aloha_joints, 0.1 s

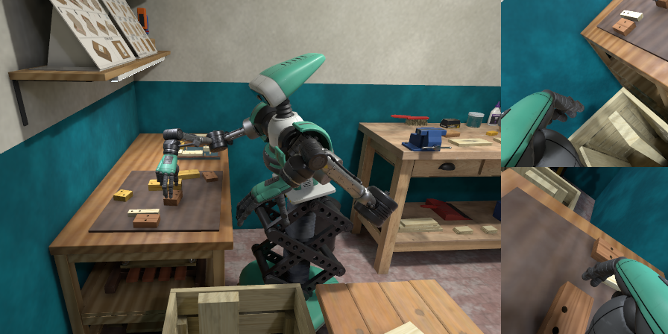R joints 69 29 -51 97 74 -78 -19, 532 -9 64, -1 0 -100, 30 95 0, 93, tips 15 -7 124, 24 101 125, 6 101 126, -10 40 66, -22 39 59. L joints 139 128 -86 120 103 -94 -21, 294 494 200, 1 0 -100, -95 31 -2, 96, tips 15 12 123, 21 -106 124, 4 -106 125, -13 -107 122, -28 -104 102. Torso joints 169. Base. Camera 506 1199 649, -22 -90 -38, -97 23 3
[2.417, 2.226, -1.506, 2.099, 1.793, -1.635, -0.364, 1.00, 0.015, 0.012, 0.123, 0.021, -0.106, 0.124, 0.004, -0.106, 0.125, -0.013, -0.107, 0.122, -0.028, -0.104, 0.102, 1.212, 0.501, -0.884, 1.691, 1.295, -1.355, -0.333, 0.97, 0.015, -0.007, 0.124, 0.024, 0.101, 0.125, 0.006, 0.101, 0.126, -0.010, 0.040, 0.066, -0.022, 0.039, 0.059, 0.169, 0.000, 0.000, 0.000]

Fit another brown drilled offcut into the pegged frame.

[2.417, 2.225, -1.506, 2.099, 1.793, -1.635, -0.364, 1.00, 0.015, 0.012, 0.123, 0.021, -0.106, 0.124, 0.004, -0.106, 0.125, -0.013, -0.107, 0.122, -0.028, -0.104, 0.102, 1.193, 0.504, -0.886, 1.690, 1.296, -1.339, -0.351, 0.96, 0.015, -0.006, 0.124, 0.024, 0.099, 0.125, 0.006, 0.100, 0.126, -0.010, 0.040, 0.066, -0.021, 0.039, 0.059, 0.169, 0.000, 0.000, 0.000]
